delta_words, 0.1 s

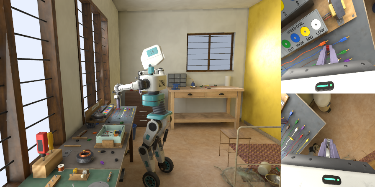R -6 375 2511, 0 100 0, 84 0 55, 13. L -298 547 2369, 0 100 0, 39 0 92, 13. Base. Camera 576, 0 15 99, 100 2 0

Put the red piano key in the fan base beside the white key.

R right 0 close 13 L up 5 tipaway 0 close 13 B500500500
